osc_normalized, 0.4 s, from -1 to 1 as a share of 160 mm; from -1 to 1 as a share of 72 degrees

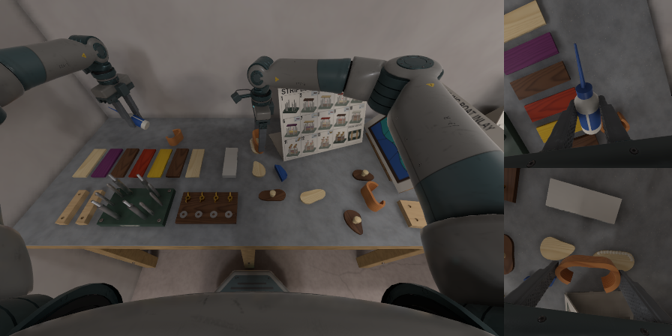R 658 -30 104, -1 -1 -100, 99 11 -1, 106. L 731 497 139, 0 0 -100, 97 -23 0, 37. Base. Head 0 52. Camera 133 2 580, 62 0 -79, 0 -100 0

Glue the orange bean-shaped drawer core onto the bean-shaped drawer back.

[0.009, 0.013, -0.054, 0.000, 0.000, 0.000, -0.50, 0.000, 0.000, 0.000, 0.000, 0.000, 0.000, 0.58, 0.000, 0.000, 0.000, 0.000, 0.000]
